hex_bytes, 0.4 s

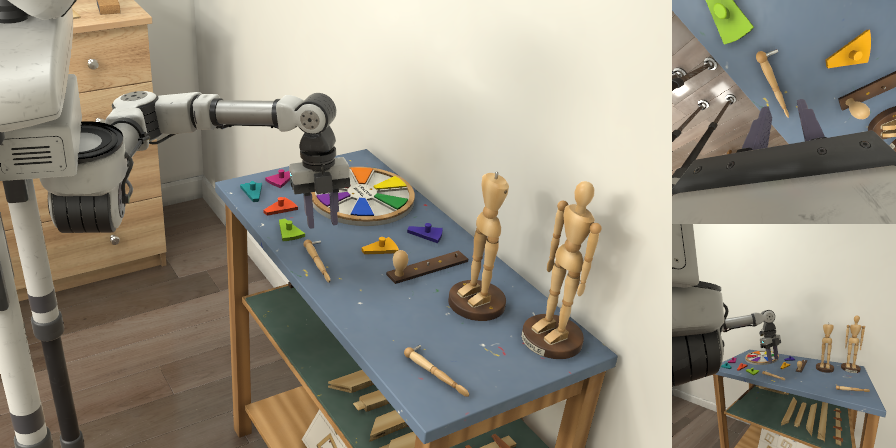R 5 891 1433, 9 99 -9, 97 -6 22, 37. Base. Camera 993, 2 53 85, 100 -4 0

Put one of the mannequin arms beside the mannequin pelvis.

8AD7808C387F76C6B3AA5800800800
